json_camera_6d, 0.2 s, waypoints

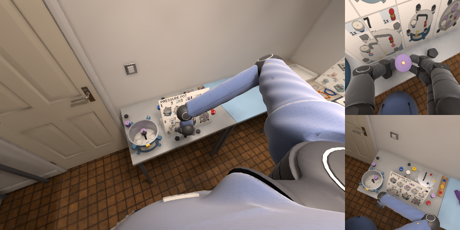R 92 121 965, 4 17 98, 99 9 -6, 33, tips 0 -28 176, 15 27 178, -15 27 178. Base. Head -19 50. Camera 910, 0 -63 -77
{"arm": {"position": [0.092, 0.121, 0.965], "rotation": [0.099, -0.981, 0.167, 0.994, 0.091, -0.056], "gripper": 0.033, "thumb": [0.000, -0.028, 0.176], "index": [0.015, 0.027, 0.178], "middle": [-0.015, 0.027, 0.178]}, "base": [0.000, 0.000, 0.000], "head": [-0.331, 0.878]}

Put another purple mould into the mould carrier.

{"arm": {"position": [0.067, 0.100, 0.940], "rotation": [0.200, -0.966, 0.163, 0.974, 0.178, -0.140], "gripper": 0.018, "thumb": [0.000, -0.012, 0.171], "index": [0.015, 0.014, 0.173], "middle": [-0.015, 0.013, 0.174]}, "base": [0.000, 0.000, -0.001], "head": [-0.330, 0.878]}
